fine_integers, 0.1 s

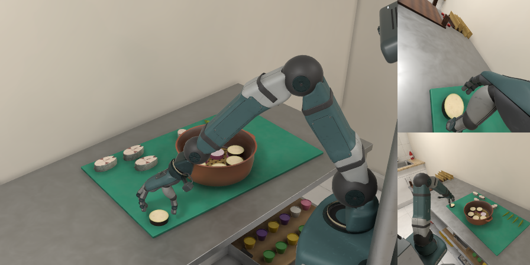R 562 179 52, 0 -1 -100, 95 31 0, 73, tips 15 3 124, 21 90 126, 4 91 125. Base. Camera -178 1218 1080, 43 -74 -52, -86 -50 0
56210,17904,5233,18389,25455,-84,7253,1540,283,12419,2115,9017,12575,442,9055,12499,0,0,0

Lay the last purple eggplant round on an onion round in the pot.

56121,18093,4522,18358,25462,-48,7278,1546,293,12422,2111,9034,12573,446,9075,12501,-15,0,3
